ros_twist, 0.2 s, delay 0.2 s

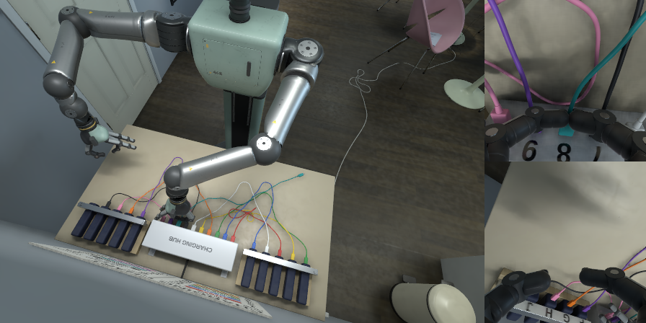R 462 -436 138, 19 16 -97, -65 76 0, 25, tips 0 -23 129, 23 103 129, 0 20 131, -23 102 129. L 619 -82 36, 31 -4 -95, 0 100 -4, 0, tips 0 12 127, 23 -89 140, 0 -4 128, -23 -88 140. Base. Camera 764 182 966, -46 -8 -89, -26 96 5

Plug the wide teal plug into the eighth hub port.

right_twist: {linear: {x: 0.000, y: 0.000, z: 0.000}, angular: {x: 0.00, y: 0.00, z: 0.00}}
right_gripper: {position: 0.025}
right_thumb: {thumb_x: 0.000, thumb_y: 0.000, thumb_z: 0.000}
right_index: {index_x: 0.000, index_y: 0.000, index_z: 0.000}
right_middle: {middle_x: 0.000, middle_y: 0.000, middle_z: 0.000}
right_ring: {ring_x: 0.000, ring_y: 0.000, ring_z: 0.000}
left_twist: {linear: {x: 0.001, y: 0.000, z: 0.001}, angular: {x: 0.00, y: 0.00, z: 0.00}}
left_gripper: {position: 0.000}
left_thumb: {thumb_x: 0.000, thumb_y: 0.006, thumb_z: 0.004}
left_index: {index_x: 0.000, index_y: -0.028, index_z: -0.020}
left_middle: {middle_x: 0.000, middle_y: -0.006, middle_z: 0.003}
left_ring: {ring_x: 0.000, ring_y: -0.019, ring_z: -0.011}
cmd_vel: {linear: {x: 0.000, y: 0.000}, angular: {z: 0.00}}
